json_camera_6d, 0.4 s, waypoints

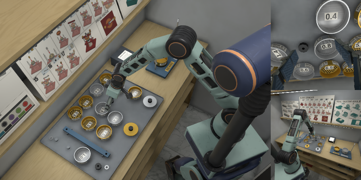R -127 60 1399, -22 49 84, -36 76 -54, 91. Base. Camera 1252, 0 -59 -81
{"arm": {"position": [-0.127, 0.060, 1.399], "rotation": [0.906, 0.424, -0.014, -0.364, 0.759, -0.540], "gripper": 0.091}, "base": [0.000, 0.000, 0.000]}

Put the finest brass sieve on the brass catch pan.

{"arm": {"position": [-0.203, 0.114, 1.370], "rotation": [0.941, 0.333, 0.065, -0.240, 0.788, -0.567], "gripper": 0.091}, "base": [0.000, 0.000, 0.000]}
